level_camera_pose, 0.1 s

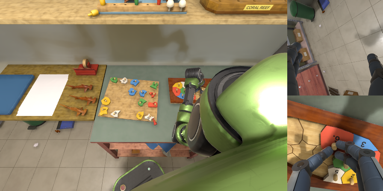R 350 771 540, -1 100 1, -95 -1 -31, 3, tips 0 -12 145, 12 10 147, -12 6 146. L -529 817 -216, -43 80 43, 68 60 -42, 126, tips 0 75 145, 12 -74 147, -12 -74 147. Base. Head -32 56. Camera 819, 0 83 56, 100 0 0
R588693385499600501405499469003t500500500i500500500m500500500 L368704196457580543568560458126t500500500i500500500m500500500 B500500500 E500500

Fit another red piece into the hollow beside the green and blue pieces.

R588694385499600501405499468000t500504499i500494498
